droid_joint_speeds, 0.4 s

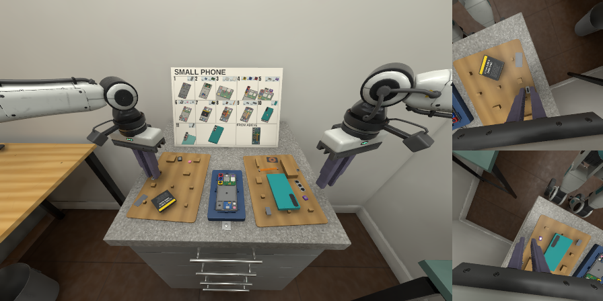R joints 118 55 -115 107 -75 84 -150, 439 -273 67, 0 0 -100, -31 95 0, 17. L joints 109 41 -113 91 104 -80 31, 506 235 27, 0 0 -100, 25 97 0, 14. Torso joints 309. Base. Head 0 40. Camera 155 0 418, 77 0 -64, 0 -100 0

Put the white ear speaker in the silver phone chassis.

[0.00, 0.00, 0.00, 0.00, 0.00, 0.00, 0.00, 0.86, -0.03, 0.00, -0.01, 0.00, -0.02, 0.03, 0.01, 0.89, 0.000, 0.000, 0.000, 0.000, 0.00, 0.00]
